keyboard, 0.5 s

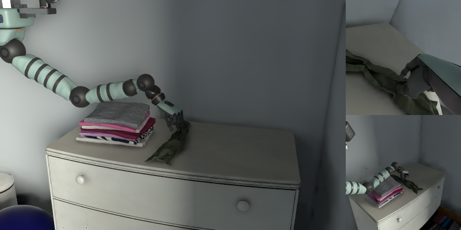R 12 537 1392, 7 100 -2, 95 -7 -31, 5, tips 15 32 124, 22 60 125, 5 43 74, -11 40 66, -27 37 59. Base. Camera 1447, 0 32 95, 100 -1 0

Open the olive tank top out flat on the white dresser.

> d8 f43 w22 q1 j1 x5 thumb -1 2 0 index -1 -3 0 middle 0 0 1
